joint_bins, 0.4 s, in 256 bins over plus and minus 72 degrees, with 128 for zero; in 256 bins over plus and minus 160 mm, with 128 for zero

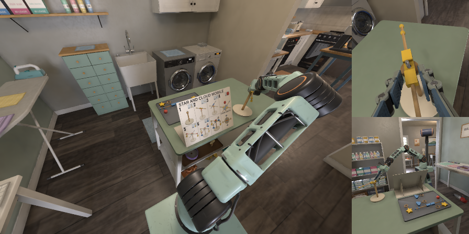R joints 87 53 37 70 -49 15 -159, 404 -743 1046, 46 -64 -61, -81 -58 0, 32. Torso joints 361. Base. Head -27 44. Camera -7 98 1501, 64 -33 -70, -45 -89 0

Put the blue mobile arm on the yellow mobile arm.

129 127 129 129 128 129 128 78 128 128 128 128 128 128
